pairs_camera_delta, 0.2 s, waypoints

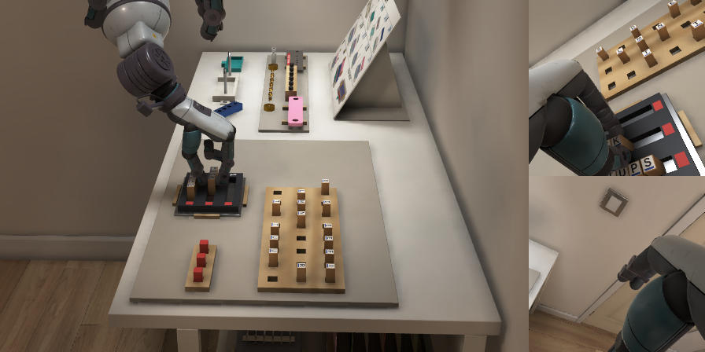R -130 -186 915, 1 89 45, 98 9 -19, 119, tips 21 -14 152, 30 130 154, 6 130 155. L -105 1 1574, 1 89 46, -100 4 -5, 3, tips 22 -41 153, 24 -73 155, 9 -55 79. Camera 768, -1 -89 -45

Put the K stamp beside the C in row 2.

R: position x=+0 y=+0 z=+0 index index_x=+0 index_y=+0 index_z=+0 middle middle_x=+0 middle_y=+0 middle_z=+0 | L: position x=+0 y=+0 z=+0 grip=+1 thumb thumb_x=+0 thumb_y=+1 thumb_z=+0 index index_x=+1 index_y=+1 index_z=+0 middle middle_x=+0 middle_y=+0 middle_z=+0
